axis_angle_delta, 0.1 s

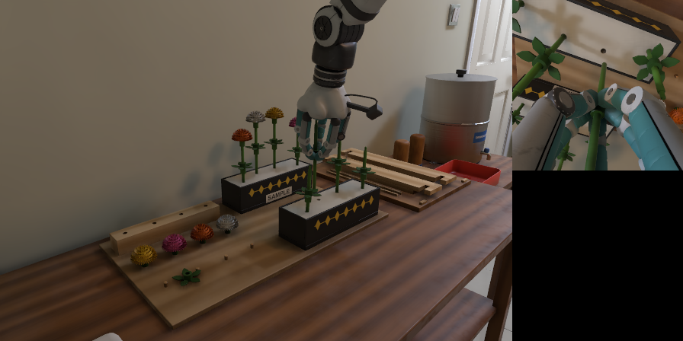R 582 -267 190, 18 -14 -97, 81 58 7, 8, tips 0 -11 147, 11 -3 147, 8 10 147, -8 11 147, -11 -4 146. Base. Camera 278 477 441, 49 -80 -34, -86 -51 -2

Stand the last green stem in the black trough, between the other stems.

position: -0.7 -0.7 -0.4; rotation: -0.28 0.71 -0.65 0.6; gripper: 0.0; thumb: 0.0 1.3 -0.8; index: -1.7 0.6 -1.1; middle: -1.2 -1.5 -1.2; ring: 1.2 -1.5 -1.1; little: 1.4 0.5 -0.9
base: 0.0 0.0 0.0
